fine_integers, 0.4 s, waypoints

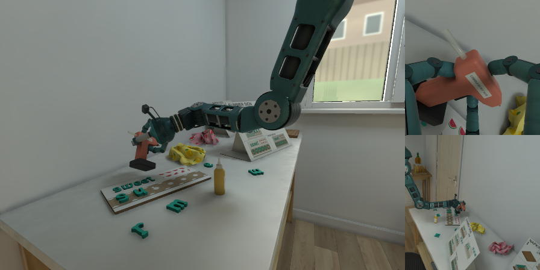R 631 156 137, 85 28 -44, 31 -95 -1, 48, tips 0 -31 139, 28 16 142, -30 17 145. Base. Camera -29 463 287, 72 -67 -19, -68 -73 -3
63058,15563,13750,-24926,-3831,-15579,4814,0,-3058,13856,2779,1604,14240,-2982,1722,14451,0,0,0

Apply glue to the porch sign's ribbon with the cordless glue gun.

66121,11132,14032,-23914,-5762,-20887,3277,0,-2492,13574,2678,1104,14143,-2624,988,14217,0,0,-1
